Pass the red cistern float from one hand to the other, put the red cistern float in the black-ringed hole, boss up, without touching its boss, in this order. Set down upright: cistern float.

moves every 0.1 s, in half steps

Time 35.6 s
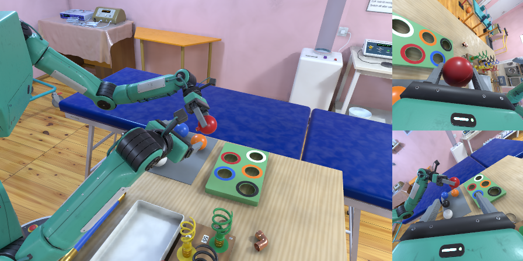C533 R499612415540538583578534447090e411648339 L520637468543552426458438433068e410640529

R517520573501506510500 L497498501470464550500e499508474
R517522573504506509500 L497498501466458561500
R515522572503506511500 L497498501462454568500
R515522572503506511500e526512558 L497498501460450571500
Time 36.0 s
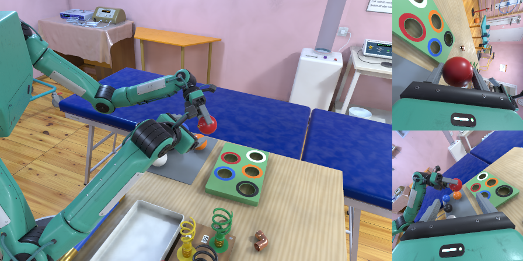C533 R504617431541540582573541445090e417650349 L520637468543551426509416447068e410642524

R517522573503506511500e524512561 L497498501458448573500
R519522574503506514500 L497498501457448575500
R518522571503506514500 L497498501460452571500e504500463
R519524570503506514500 L497498501464456564500
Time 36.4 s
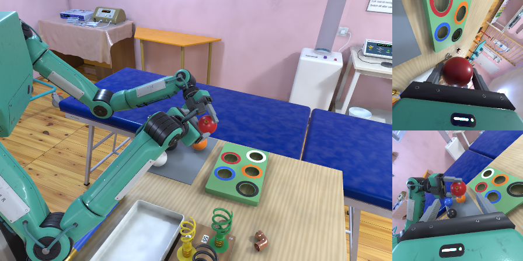C533 R508622446540542582566549443090e421652361 L520637468543551426566426488068e409644517

R517524564502508515500 L497498501469462556500
R517520557502508515500 L498498503474468547500
R511514539503506511500 L497498501482478534500
R507508523501504505500 L497496501489486522500
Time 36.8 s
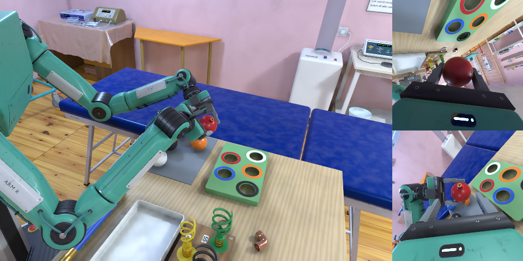C533 R512627458540544581558556441090e424652371 L520637468543551426587454518068e409644512

R502502508501502503500 L497496501494492510500
hold
hold
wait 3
R495498501 L497498501
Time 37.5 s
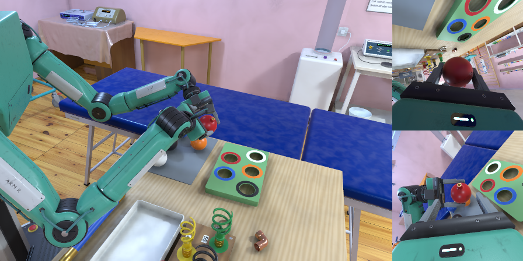C533 R512628459540544580556557440090e425652372 L520637468543551426588458522068e409644512

hold
hold
hold
R502504508
R506514517
